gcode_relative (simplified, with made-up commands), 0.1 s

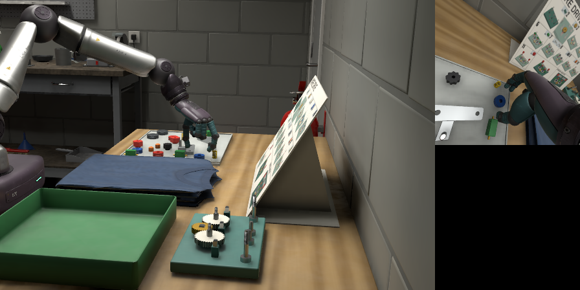R 516 371 51, -1 0 -100, 96 -27 -1, 57, tips 15 10 124, 24 83 126, 6 83 126, -10 41 66, -21 39 60. Base. Camera 735 -1097 412, -11 97 -24, 99 12 2

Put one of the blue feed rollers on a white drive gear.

G91 G1 X0.0 Y0.0 Z0.0 A0.0 B0.0 C0.0 S57.3
